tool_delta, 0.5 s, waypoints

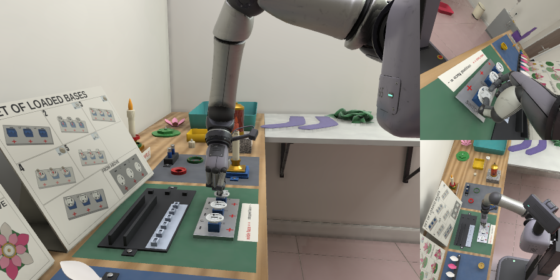R 23 319 737, 0 100 0, -16 0 -99, 9, tips 14 24 90, 15 54 92, 5 37 58, -9 34 51. Base. Camera 353, 0 25 97, 100 1 0

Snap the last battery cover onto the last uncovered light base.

R500500501500500500504t500497500i500503500m500500503r500499502 B500500500
